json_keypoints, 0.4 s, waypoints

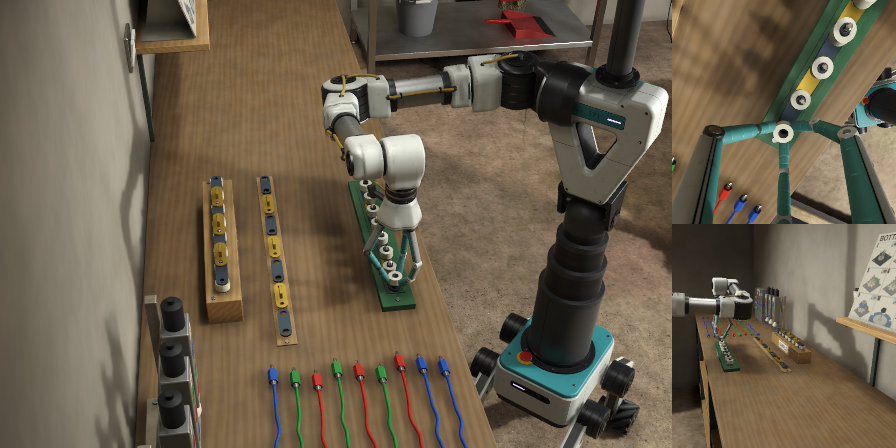R 525 -203 53, 0 0 -100, -71 70 0, 22, tips 0 -18 199, 15 8 199, -15 8 199. Base. Camera 1627 475 1185, -63 -48 -61, -60 80 0
{"arm": {"points": [525.0, -202.9, 172.9, 539.8, -217.7, 52.9, 510.0, -188.1, 52.9], "thumb": [0.0, -18.4, 199.0], "index": [14.7, 8.4, 199.2], "middle": [-14.7, 8.4, 199.3]}, "base": [0.0, 0.0, 0.000]}

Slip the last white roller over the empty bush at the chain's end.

{"arm": {"points": [524.6, -202.6, 161.5, 534.1, -212.1, 41.5, 514.9, -193.1, 41.5], "thumb": [0.0, -8.9, 196.0], "index": [2.6, -1.4, 194.2], "middle": [-2.7, -0.5, 194.3]}, "base": [0.1, 0.0, 0.000]}
